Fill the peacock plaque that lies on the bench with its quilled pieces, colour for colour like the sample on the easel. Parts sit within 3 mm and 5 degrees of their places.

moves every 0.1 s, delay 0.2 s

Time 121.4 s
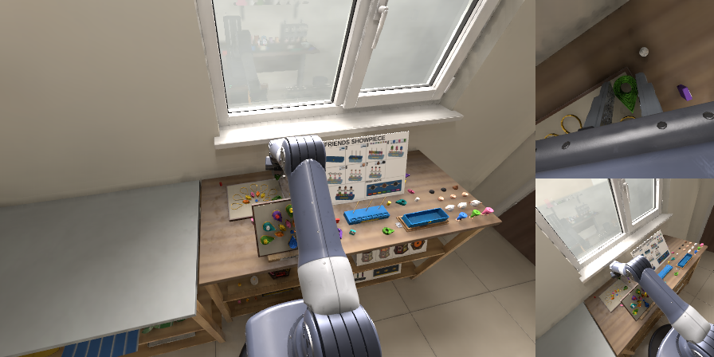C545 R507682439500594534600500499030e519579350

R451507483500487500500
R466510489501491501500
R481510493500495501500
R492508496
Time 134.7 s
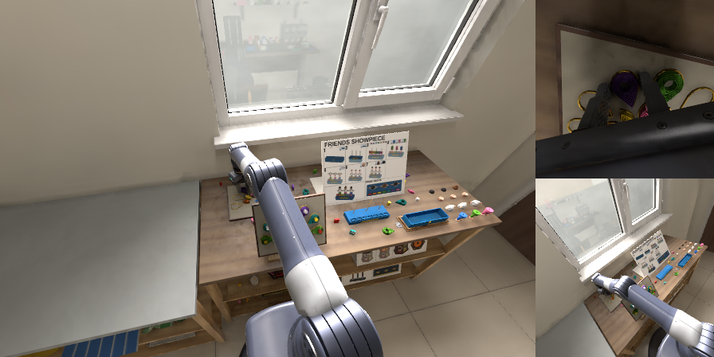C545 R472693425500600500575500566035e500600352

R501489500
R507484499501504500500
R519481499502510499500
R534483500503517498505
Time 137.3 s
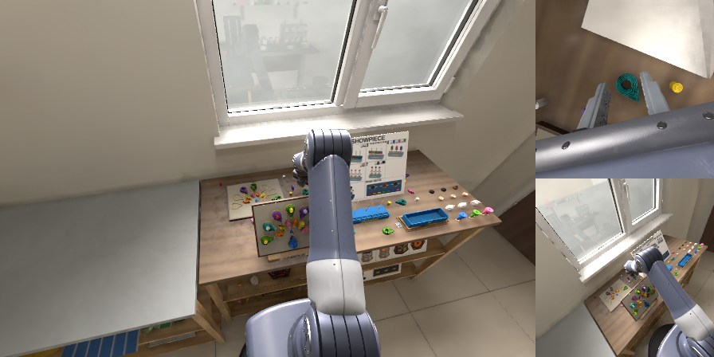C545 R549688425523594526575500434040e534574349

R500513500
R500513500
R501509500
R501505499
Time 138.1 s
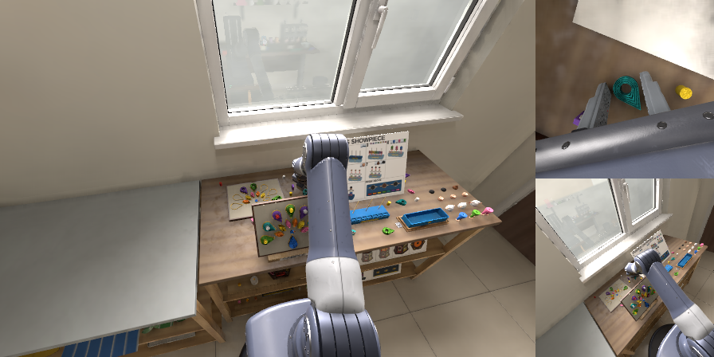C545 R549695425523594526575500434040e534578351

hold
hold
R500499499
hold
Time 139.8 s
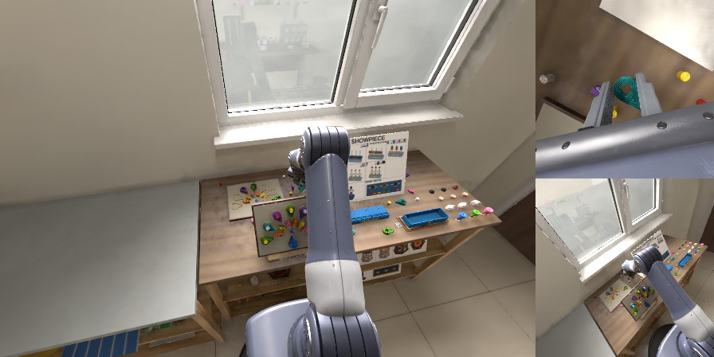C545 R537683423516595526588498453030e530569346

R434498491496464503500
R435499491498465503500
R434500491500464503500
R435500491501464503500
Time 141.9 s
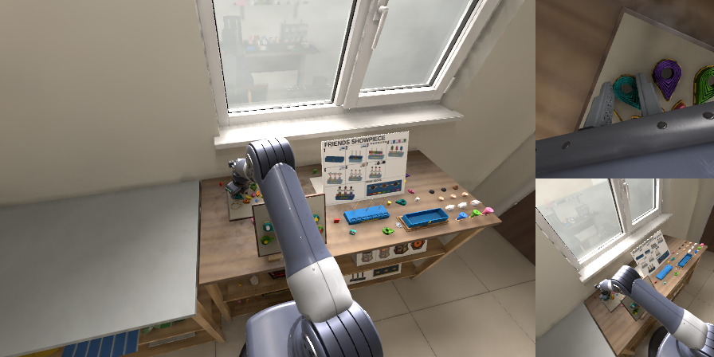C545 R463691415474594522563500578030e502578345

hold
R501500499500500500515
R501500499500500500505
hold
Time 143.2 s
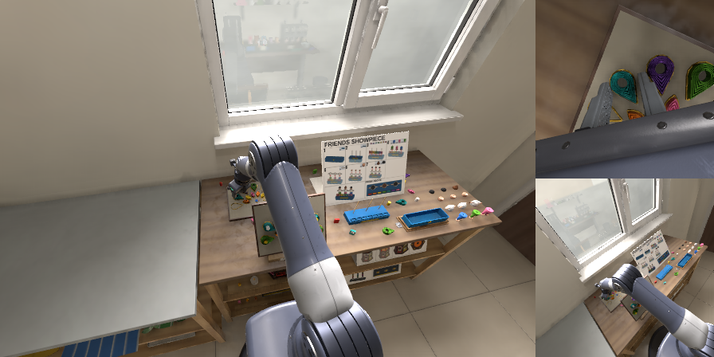C545 R468687414474594521562500578035e507573344

R557476495501489495500
R558477494501486494500
R560476492500485493500
R559477490499485493500
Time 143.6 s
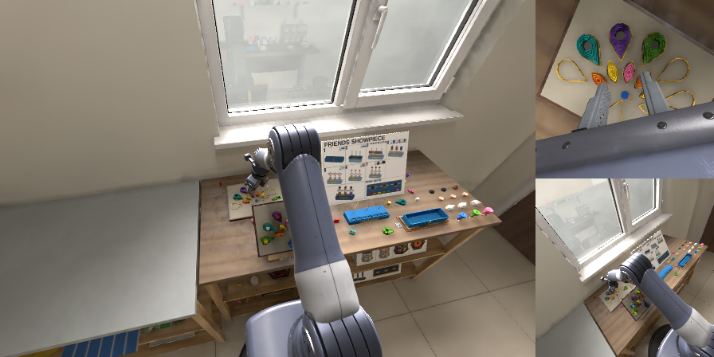C545 R491677413476595519550495586040e519563340

R560478489499484493500
R559480488499485493500
R559481486498486494500
R560482484497487494500
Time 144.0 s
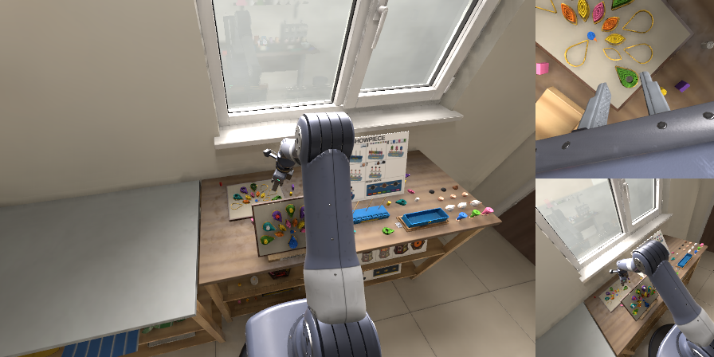C545 R516668409482597514528492596040e531555335

R560483482496489495500
R560485480496491495500
R559488480496494496500
R559490478496496496500
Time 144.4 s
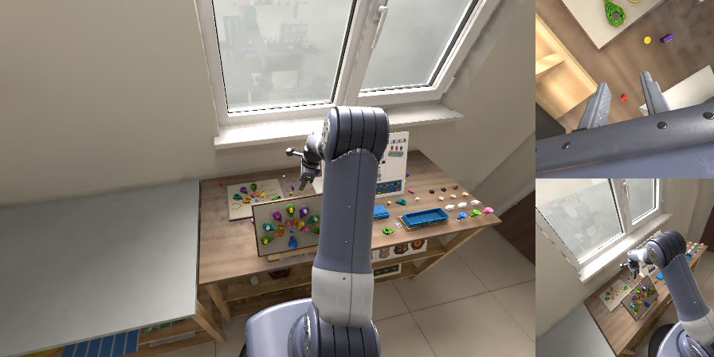C545 R542660402487599507510494599040e542551330

R558493476495497496500
R558496475495499497500
R559499474497500497500
R558503473498500497500
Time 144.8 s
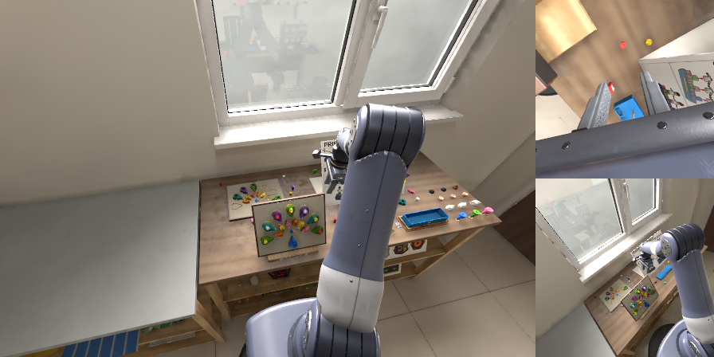C545 R567656392492600500503501600040e552550326

R557507473499500497500
R554513475500500496500
R552520476
R547527480501499497500
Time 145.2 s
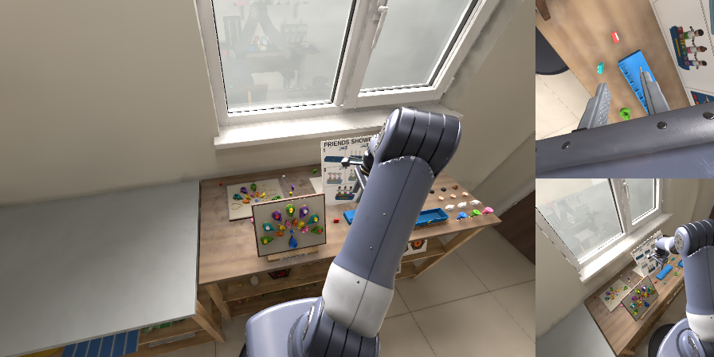C545 R592659381496600498503503600040e563551322

R544533484
R540539487501499498500
R537542489
R529538492501500499500
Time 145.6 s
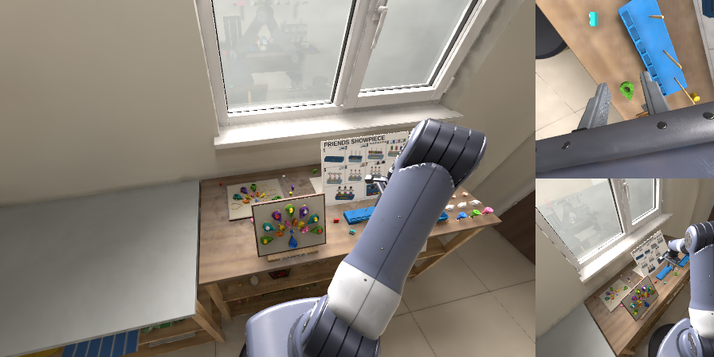C545 R613672373499600499502501600040e576559323

R521531494
R512518497501500499500
R506510499
R502503500
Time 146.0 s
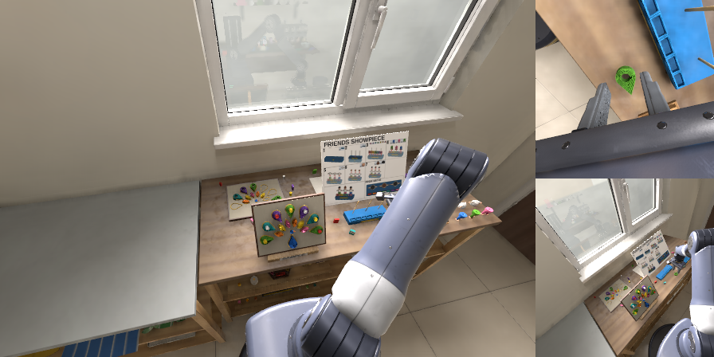C545 R624687369499600499502501600040e584569326

hold
hold
hold
hold
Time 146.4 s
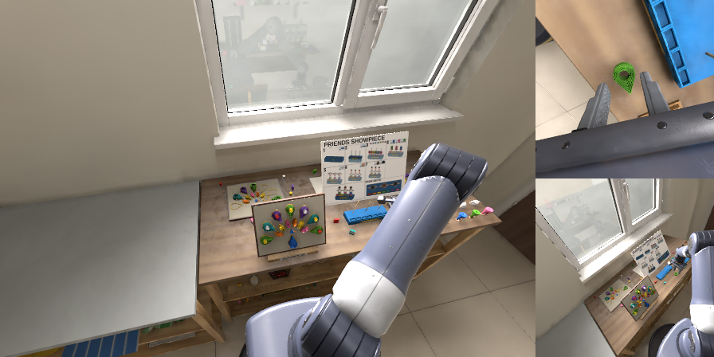C545 R625689369500600500502500600040e585570326

hold
R499500499
R498500499
hold
R499499500
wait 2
R500505499
R500510499
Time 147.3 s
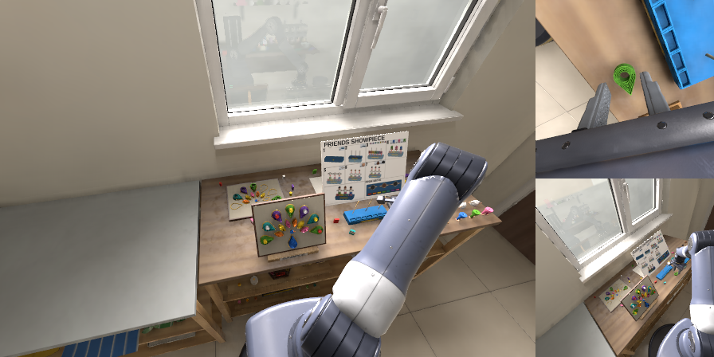C545 R625689369500600500502500600040e585569326

R499513500
R499513500500499500500
R500510499
R500505499
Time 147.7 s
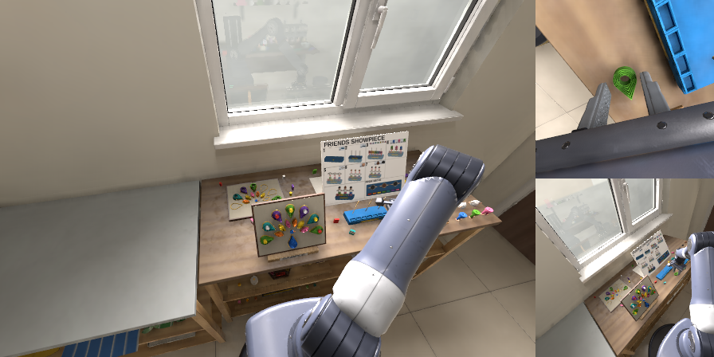C545 R625693369500600500502500600040e586573328

R500502500
hold
hold
R499499499500500500485
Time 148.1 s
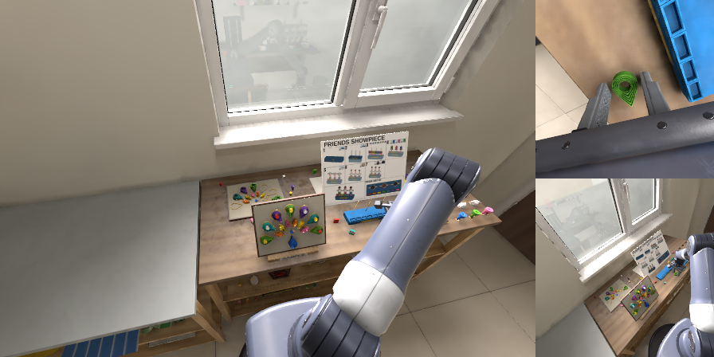C545 R625696369500600500501500600040e587574328

hold
hold
hold
hold
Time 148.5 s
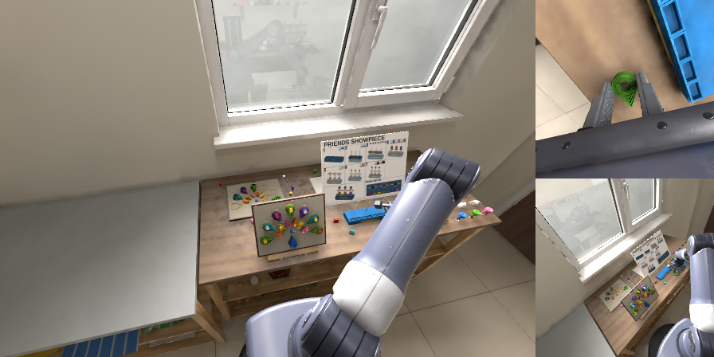C545 R625696369500600500501500600030e587574328

R499500499500500500493
R500500499500500500504
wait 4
R499494500
R499488500
R499484500
R498480500500500499500
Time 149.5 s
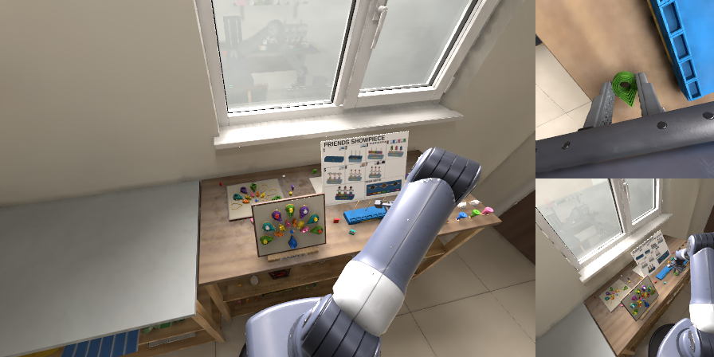C545 R625694369500600500501500600030e586573327

R494470501499499498500
R489459503498499496500
R481456506496498495500
R474458508495498494500
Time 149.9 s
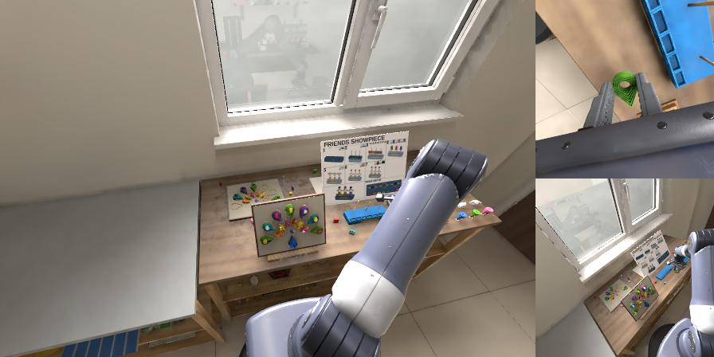C545 R622681370503600498500502600030e580564325

R466463511494497492500
R459467514493497492500
R451471517493497493500
R446477518493498495500
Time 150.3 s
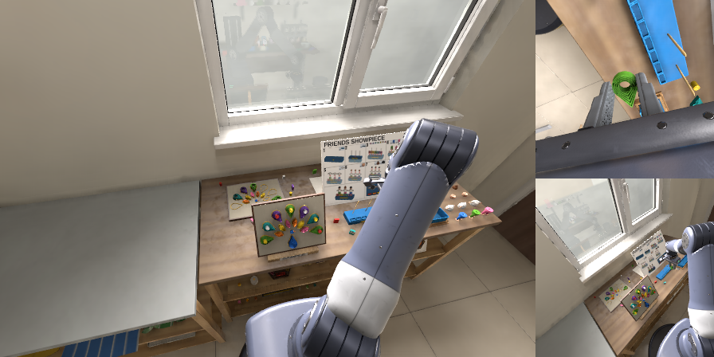C545 R608664375514598490496511599030e566554324

R444485520495499499500
R441492521496500502500
R438498521498500505500
R437504520500500508500
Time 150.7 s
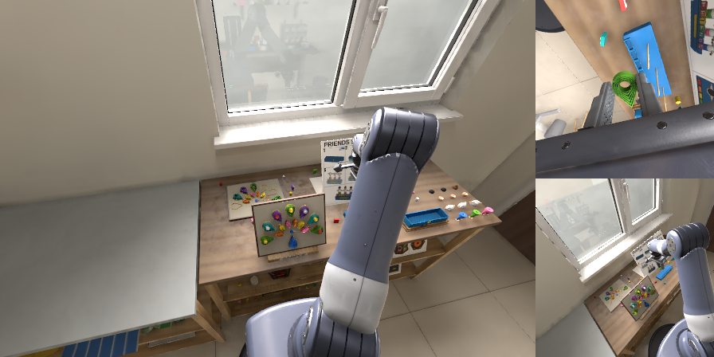C545 R584657384518597482495519598030e552552329

R437509519502500509500
R437513518503500509500
R438515516504499508500
R439516515504498506500
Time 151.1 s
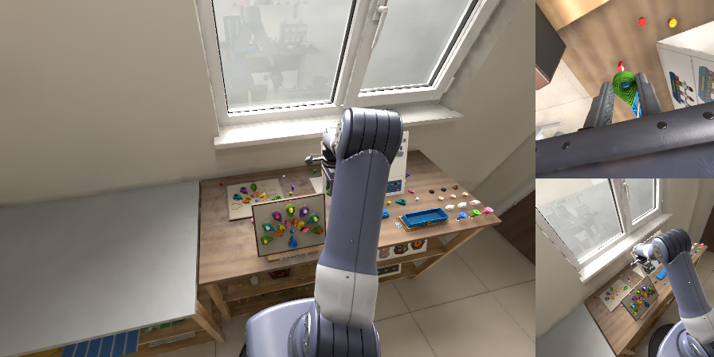C545 R556661393508598484493517598030e542554334

R438517513505497505500
R439518511505497504500
R439519509505497503500
R438519508505497502500
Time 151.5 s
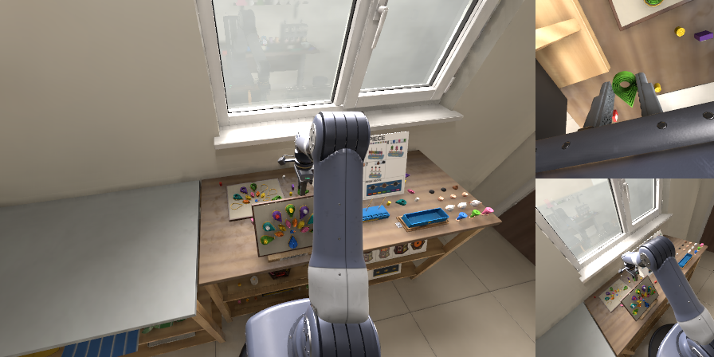C545 R529668399501599490488510599030e531558338

R439519505505497502500
R438519503504497501500
R440518502503498501500
R438518500503498501500
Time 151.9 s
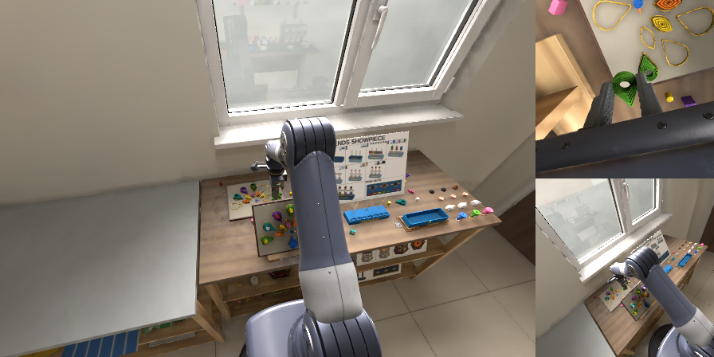C545 R502677402500600496484504599030e517564340

R439518497
R442517496502499500500
R451514496
R461510496501499501500
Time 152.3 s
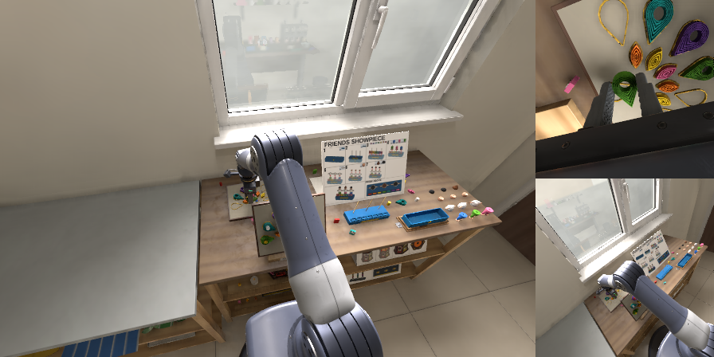C545 R476685401500600499481501598030e502573342

R476506497
R489503498
R496501499
R499499499
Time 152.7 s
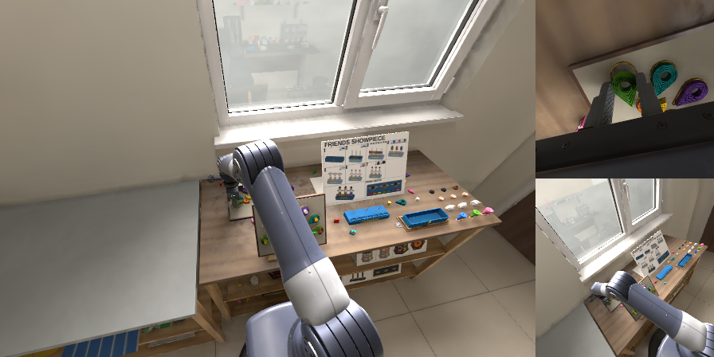C545 R464689400500600500481500598030e495577341

hold
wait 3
R502499499
R503499499
hold
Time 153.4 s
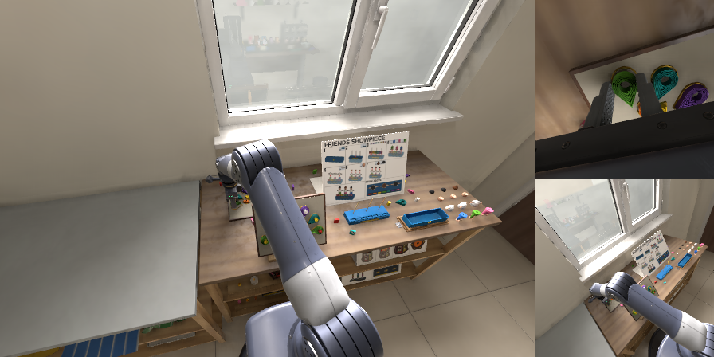C545 R463689400500600500481500598030e495577341

hold
hold
R500503500
R500507500
R501507499
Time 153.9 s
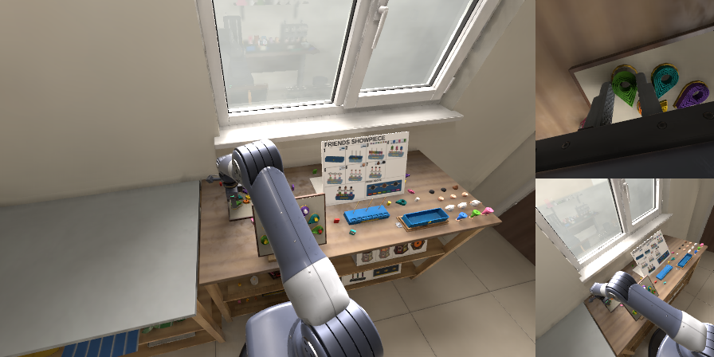C545 R463689400500600500481500598030e495578341

R501505499
R501504499
R501503499
R501501499
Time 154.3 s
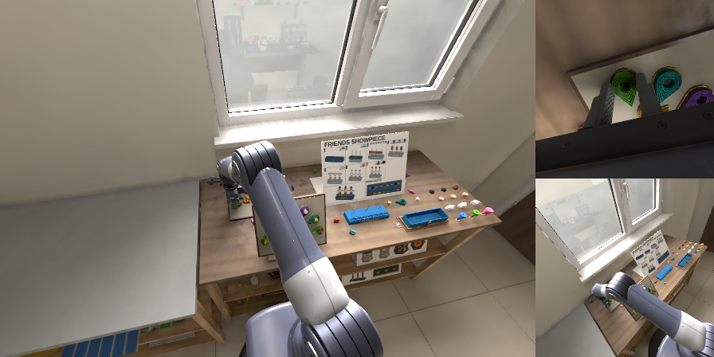C545 R463692400500600500481500598030e494580342

hold
hold
R501500499500501500515
R501500499500501500505
R501500499500500500500
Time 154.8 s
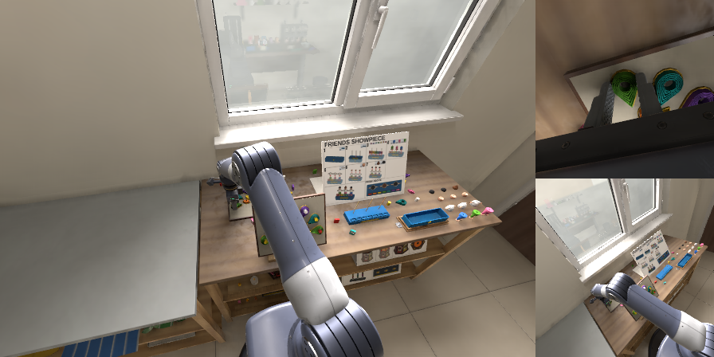C545 R463692400500600500481500598030e494580342

hold
R500496500
R500491500
R505489500
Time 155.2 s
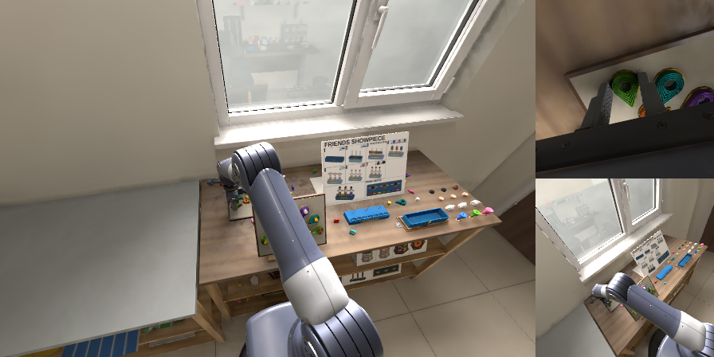C545 R463692400500600500481500598035e494580342

R512492500
R525494501500499500500
R540493503501498499500
R553492503501497498488
